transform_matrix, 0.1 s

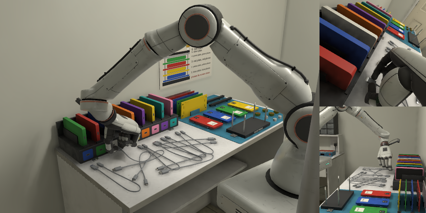R 648 253 20, 17 5 -98, 20 -98 -1, 2, tips 25 50 154, 26 82 156, 9 64 89, -14 61 79, -31 59 72. Base. Camera -317 684 572, 79 -51 -34, -55 -84 -2
matrix: 0.965 0.202 0.167 0.648 0.197 -0.979 0.047 0.253 0.173 -0.012 -0.985 0.020; gripper: 0.002; thumb: 0.025 0.050 0.154; index: 0.026 0.082 0.156; middle: 0.009 0.064 0.089; ring: -0.014 0.061 0.079; little: -0.031 0.059 0.072
base: 0.000 0.000 0.000

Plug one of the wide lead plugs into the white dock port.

matrix: 0.965 0.202 0.168 0.650 0.196 -0.979 0.047 0.253 0.173 -0.012 -0.985 0.021; gripper: 0.000; thumb: 0.026 0.056 0.152; index: 0.027 0.077 0.154; ring: -0.015 0.060 0.080
